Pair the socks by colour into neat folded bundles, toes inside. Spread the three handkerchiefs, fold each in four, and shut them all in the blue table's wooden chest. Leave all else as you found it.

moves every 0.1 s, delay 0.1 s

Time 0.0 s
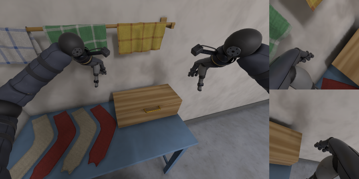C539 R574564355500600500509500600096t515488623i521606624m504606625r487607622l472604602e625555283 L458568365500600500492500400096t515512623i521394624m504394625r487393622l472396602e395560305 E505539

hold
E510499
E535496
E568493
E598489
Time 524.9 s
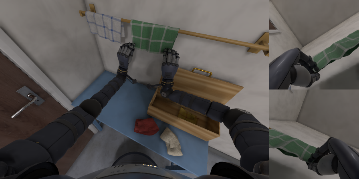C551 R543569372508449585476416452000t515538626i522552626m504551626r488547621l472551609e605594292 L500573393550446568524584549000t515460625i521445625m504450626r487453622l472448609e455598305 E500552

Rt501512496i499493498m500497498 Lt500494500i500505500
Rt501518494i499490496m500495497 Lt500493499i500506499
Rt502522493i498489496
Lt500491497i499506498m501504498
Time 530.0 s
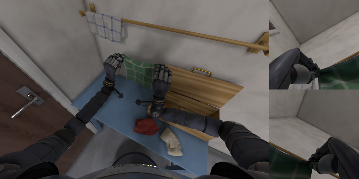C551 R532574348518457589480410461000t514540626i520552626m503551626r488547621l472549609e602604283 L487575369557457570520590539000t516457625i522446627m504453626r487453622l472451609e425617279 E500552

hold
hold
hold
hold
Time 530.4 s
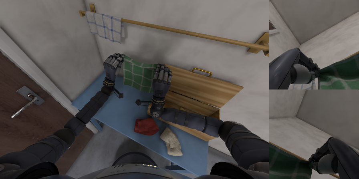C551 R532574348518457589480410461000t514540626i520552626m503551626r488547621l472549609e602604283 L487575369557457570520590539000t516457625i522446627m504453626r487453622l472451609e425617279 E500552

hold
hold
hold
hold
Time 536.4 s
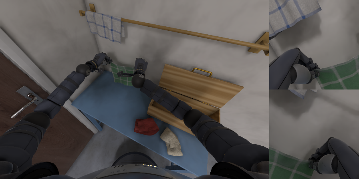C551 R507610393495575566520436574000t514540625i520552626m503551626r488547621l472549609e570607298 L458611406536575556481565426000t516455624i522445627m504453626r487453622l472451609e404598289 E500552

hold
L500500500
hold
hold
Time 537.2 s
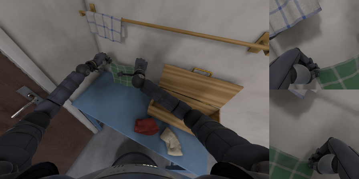C551 R507610393496575566520436574000t514540625i520552626m503551626r488547621l472549609e570607298 L457611406536575556481564426000t516455624i522445627m504453626r487453622l472451609e404598289 E500552

hold
hold
hold
hold
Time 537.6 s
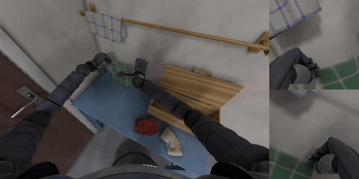C551 R507610393496575566520436574000t514540625i520552626m503551626r488547621l472549609e570607298 L457611406536575556481564426000t516455624i522445627m504453626r487453622l472451609e404598289 E500552

hold
hold
hold
hold
hold
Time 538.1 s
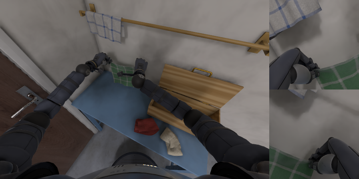C551 R507610393496575566520436574000t514540625i520552626m503551626r488547621l472549609e570607298 L457611406536575556481564426000t516455624i522445627m504453626r487453622l472451609e404598289 E500552

hold
R499504497 L499503497499500500500
R498508494499500500500 L498507494
R498512491 L497512491499500500500
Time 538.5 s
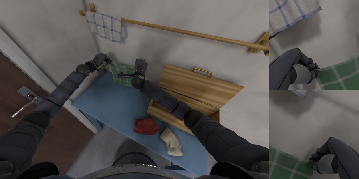C551 R507612392496575566520436574000t514540625i520552626m503551626r488547621l472549609e570608297 L457612405536575555481564425000t516455624i522445627m504453626r487453622l472451609e403598288 E500552

R497514488499500500500 L496514488499500500500
R497514485 L496513485499500501500
R496512483499500500500 L495512483499500501500
R496511482 L495511481499500500500
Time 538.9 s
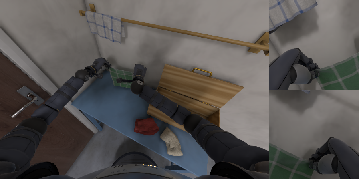C551 R506618386496576565520437575000t514540625i520552626m503551626r488547621l472549609e570611292 L455618399535577554480562424000t516455624i522445627m504453626r487453622l472451609e401601282 E500552

R495511481499500500500e502506491 L495510481
R495511481e502505492 L495510482499500500500
R496511482499500500500 L495511483
R496512483 L496512483499500500500
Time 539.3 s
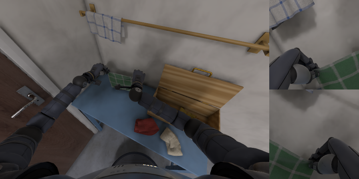C551 R504623378495577564520438576000t514540625i520552626m503551626r488547621l472549609e571613290 L453623392535577553480562424000t516455624i522445627m504453626r487453622l472451609e399603276 E500552

R496513484499500501500 L496513483
R495513484499500501500 L495513484499500501500
R495513484499500500500 L496514484
R496514484499500500500 L496515484499501500500
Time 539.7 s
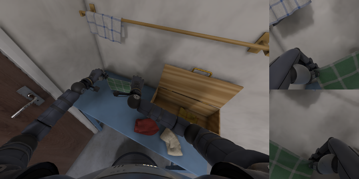C551 R502629370495578563520439577000t514540625i520552626m503551626r488547621l472549609e571618283 L451629383535578552480560423000t516455624i522445627m504453626r487453622l472451609e396606267 E500552

R496515484 L496514484499500500500
R496515484499500500500 L496514485499500500500
R496515485498500500500e500504493 L496515485499500500500
R496515485e500503493 L496515485499500500500
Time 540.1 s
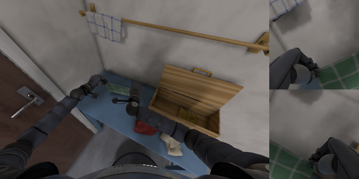C551 R500635364495579562520440578000t514540625i520552626m503551626r488547621l472549609e570620280 L449635377535579551480559422000t516455624i522445627m504453626r487453622l472451609e394607263 E500552

R497515485e500505491 L496515485
R497515485499500500500e499505490 L496515485499500501500
R497515485e499505490 L496515485498500501500
R496515485499500501500e498504490 L496514485
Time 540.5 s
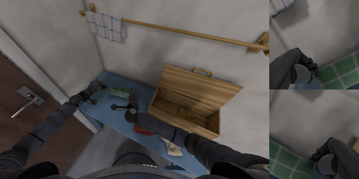C551 R498643356495579561520441579000t514540625i520552626m503551626r488547621l472549609e570622275 L447643370534580549479558421000t516455624i522445627m504453626r487453622l472451609e393607255 E500552

R496515485498500501500e498504491 L496515485499500500500
R496515485 L496515485
R496515485 L496515485499500500500
R496515485499500500500 L496515485
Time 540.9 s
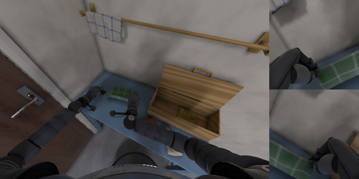C551 R496649349494580559521443580000t514540625i520552626m503551626r488547621l472549609e569624270 L446649363534581548480557420000t516455624i522445627m504453626r487453622l472451609e391607250 E500552

R496515485 L496515485499500501500
R496515486499500500500 L496515485
R497515485 L496515485499500500500
R497515485499500501500 L496515485498500500500
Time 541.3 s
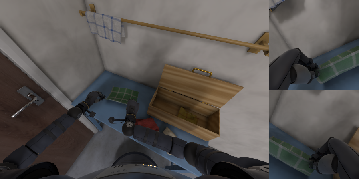C551 R495656343494581558521444580000t514540625i520552626m503551626r488547621l472549609e568626266 L444656356534581547479555419000t516455624i522445627m504453626r487453622l472451609e391607245 E500552

R496516485 L496515486
R496516486499500500500 L496516486
R496515486498500500500e498502495 L496516486499500500500
R496515485 L496515485
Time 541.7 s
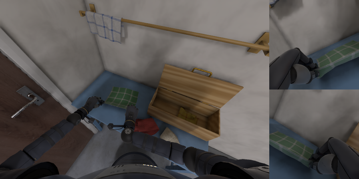C551 R493663337494582557521445581000t514540625i520552626m503551626r488547621l472549609e567627263 L442662350534582546479554419000t516455624i522445627m504453626r487453622l472451609e390607242 E500552

R497515486 L496514486499500501500
R498512489499500500500 L497513488
R498509492 L498509492
R499505496 L499505496499501500500
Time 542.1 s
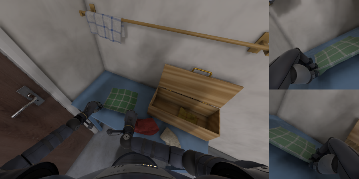C551 R492669331494583556521447582000t514540625i520552626m503551626r488547621l472549609e566628259 L441669344533583545479553418000t516455624i522445627m504453626r487453622l472451609e390607239 E500552

hold
L500499501500500500500
hold
hold
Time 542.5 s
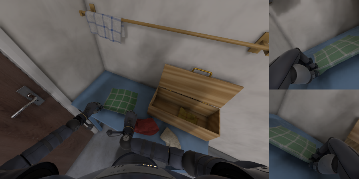C551 R492669331494583556521447582000t514540625i520552626m503551626r488547621l472549609e566628259 L440669344533583544478553418000t516455624i522445627m504453626r487453622l472451609e389606239 E500552

R500499499 L500499499t500487495
Rt502512495i500494497m501499498r499505501l499504501 L500499499t500494497i498507497m500499499r500496500l499496500
R499499498t502498498i501504499m501508499r499511501l499511501 L500499498t499507500i499496499m500490500r499486501l499490501
R498499497t501489499i500512500m501514500r500516501l500517500 L499499497t499516500i499490499m500482499r500485500l500485500
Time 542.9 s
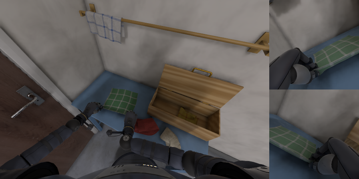C551 R492669330494583556521447582000t514541624i521553626m503554625r487552622l472553610e566628259 L441669344533583544478553418000t516455624i522444627m504451625r487448622l471447610e389606238 E500552

R498499496t501487500i500515501m501513500r501510500 L498499495t499518501i499487500m500482501r501490499l500488500
R497499494i500510500m500507500r500508499l501507499 L498499494i499492499m500489500r501493499l501494499
R496499493i500503499r500505499l501504500 L499500493t500505500i500498499m500497500l501495500
R496500492t500499500i500499499l500502500 L498500491
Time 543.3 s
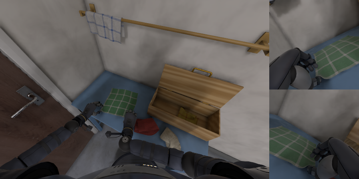C551 R490668328494583556521447582022t515528624i521566626m504565625r488564621l473567609e565628258 L440668341533583544478553418023t515472624i521434625m504434625r488435621l472435609e388605236 E500552

R496500491 L498499491t500499500
R495499491 L498498491
R495497492 L498497491
R497494494 L498495492
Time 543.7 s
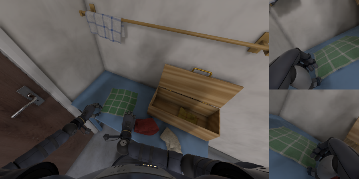C551 R488668324493583556521447582022t515528624i521565625m504565625r488566621l472568609e563629256 L439668337533583545478553418022t515472624i521434625m504434625r487435621l473432610e387604232 E500552

R499490497498500500500 L499490496499500501500
R500487500496501500500e501499503 L500486500497499502500
R501482503494501501500 L502482503495499503500
R501479505492501501500 L503479505493499504500
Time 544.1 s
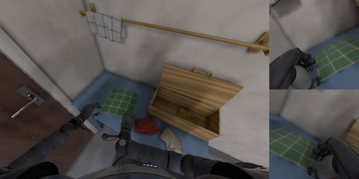C551 R488662324493586551522452585022t515528624i521565625m504565625r488566621l472568609e564629256 L439662336531586541478549416022t515471624i521434625m504434625r487435621l473432610e388604229 E500552

R502481509491501500500 L503481509492498505500
R503484513490501500500 L504485512491498505500
R505487519489501500500 L507487518490499505500
R507489523488501500500 L509489523490500505500
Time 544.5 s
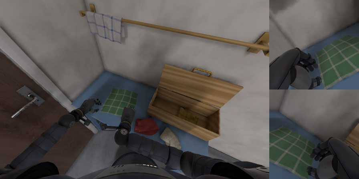C551 R489655329494593537524465591022t515528624i521565625m504565625r488566621l472568609e562628260 L440655342523593529477535409022t515471624i521434625m504434625r487435621l473432610e392608233 E500552

R507493521490501500500e497496517 L509494522492500505500
R505496516493500500500 L506497517494499504500
R503498508 L504498508496499502500
R501499502
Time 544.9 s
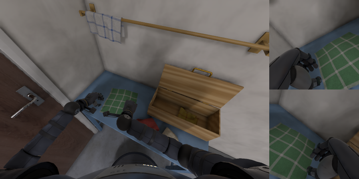C552 R491653335494596526524476594022t515528624i521565625m504565625r488566621l472568609e561626265 L443653348518596520476524406022t515471624i521434625m504434625r487435621l473432610e394611242 E500552

L500500499
hold
hold
hold
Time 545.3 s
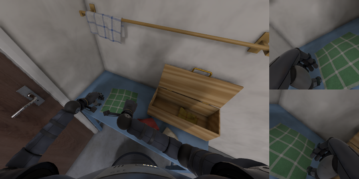C551 R491653336494596527524475594022t515528624i521565625m504565625r488566621l472568609e561626265 L443653348518596520476524406022t515471624i521434625m504434625r487435621l473432610e395611243 E500552

hold
R501500500
hold
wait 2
R502502504498500501500t500492500i500508500m500508500r500508500l500508500 L502501504499501500500t500509500i500492500m500492500r500491500l500491500
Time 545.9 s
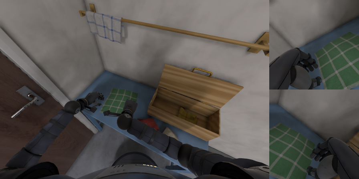C551 R492653336494596527524475594022t515528624i521565625m504565625r488566621l472568609e561626265 L443653348518596520476524406022t515471624i521434625m504434625r487435621l473432610e395611243 E500552

R504503508497500501500t500484500i500516500m500515500r500515500l500516500 L504502508498502501500t500516500i500484500m500485500r500485500l500485500
R505505512496500500500m500514500r500512501 L506504512497502502500i500486500m500486500r500486500l500486499
R506508515495499500500r500508500 L507507515496502502500l500492499
R506509516495499501500 L507508516495502502500r500497500
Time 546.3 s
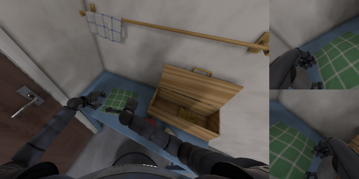C551 R494656341493598521524482595052t515513624i521581625m504580625r488580622l472583609e561626268 L445655353516598515472519406052t515486624i521419625m504419625r487419621l473417609e397612251 E500552

R506509515495499500500 L507508516496502503500
R505509514495499500500 L506509514496502503500
R505510513495499500500 L506510513496502503500
R505510513495499500500 L505510513496502503500
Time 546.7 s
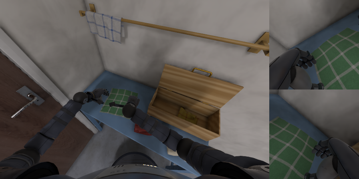C551 R496660347493599513522489597054t515512624i521581625m504581625r488582621l472584609e561624272 L448659359512599508469511406053t515487624i521419625m504419625r487419621l472416609e401613260 E500552

R504511512495499500500 L505511513496501503500
R503513512495499500500 L504513513496501503500
R503513512495499499500e498494512 L504514512496501503500
R502514509496500499500 L503514509497501502500
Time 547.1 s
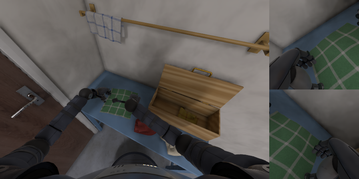C551 R498666352494600504521497598054t515512624i521581625m504581625r488582621l472584609e560622276 L449665365508600501467503406053t515487624i521419625m504419625r487419621l472416609e406613269 E500552

R501515506498500500500 L502515505499501502500
R501513502 L501513502
R501509500 L500509500
R500505499500500500500 L500504500
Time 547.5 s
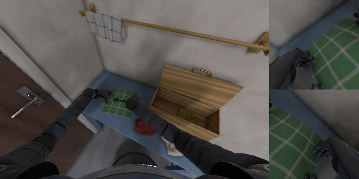C551 R498671354494600502521499598054t515512624i521581625m504581625r488582621l472584609e559622277 L450671366506600500466502406053t515487624i521419625m504419625r487419621l472416609e409614270 E500552

hold
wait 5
R500499500
hold
hold
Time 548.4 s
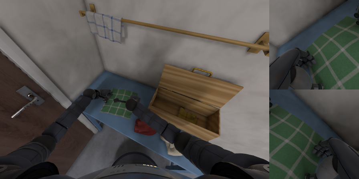C551 R498672353494600502521499598054t515512624i521581625m504581625r488582621l472584609e559622277 L450671366506600500466502406053t515487624i521419625m504419625r487419621l472416609e409614270 E500552

hold
R500501500 L500502501499499500500
R501502501500499500500 L500503501
hold
hold
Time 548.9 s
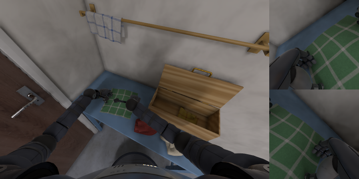C551 R498672354494600502520499598054t515512624i521581625m504581625r488582621l472584609e559622277 L450672366506600499467501406053t515487624i521419625m504419625r487419621l472416609e409614271 E500552

L501500500
hold
R500500500
R500502500 L500502500
R499504500 L500503500
R499504500 L500503500
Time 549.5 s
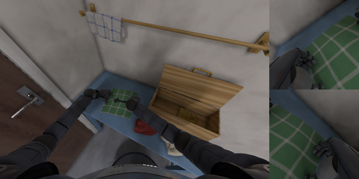C551 R498673354494600502520499598054t515512624i521581625m504581625r488582621l472584609e559622277 L450672367506600499467501406053t515487624i521419625m504419625r487419621l472416609e410614271 E500552

R500504500 L500504499
R500505500 L500505499
L500506500
Rm501501500
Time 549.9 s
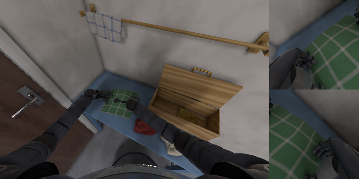C551 R498673354494600503520499598054t514512624i521581625m504581625r488582621l472584609e559622278 L450673367506600499467501406054t515488624i521419625m504419625r487419621l472416609e410614272 E500552

R500506500t501500500 L500506499m500499501
Rm501501501 L500507499
hold
Rm500501501
Rt502501501
Lm500498501
hold
Rt502504500i500496500m500496500r500496500l500496500 Lt501495500i500504500m500503500r500504500l500505500
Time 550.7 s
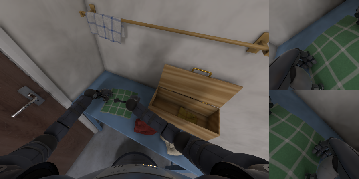C551 R498673355494600502520499598054t514512625i521581625m504581625r488582621l472584609e559622278 L450673368506600500467502406054t515488624i521419625m504419625r487419621l472416609e410614272 E500552

Rt501505500i500495500m500495500r500495500l500495500 Li500505500m500505500r500505500l500506500
R500506500i500495500r500495500 Lt500495500i500505500r500505500l500506500
Ri500495500m500495500r500495500l500495500 Lt500495500i500505500m500505500r500505500l500506500
Ri500495500m500495500r500495500l500495500 Li500505500m500505500r500505500l500506500
